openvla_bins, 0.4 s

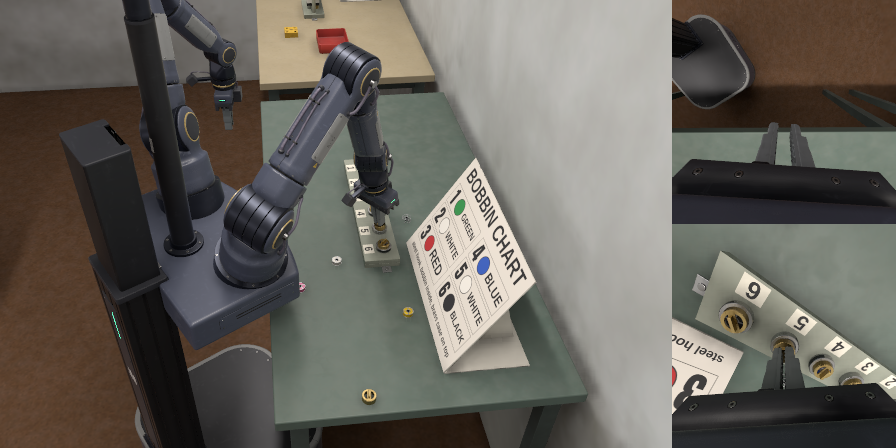R 113 -12 1705, 14 65 75, -72 -45 52, 3. L -308 -290 1877, 0 76 65, -2 -65 76, 15. Base. Camera 1155, 0 -76 -65

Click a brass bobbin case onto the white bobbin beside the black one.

126 130 128 108 116 142 0 128 128 128 128 128 128 35 128 128 128
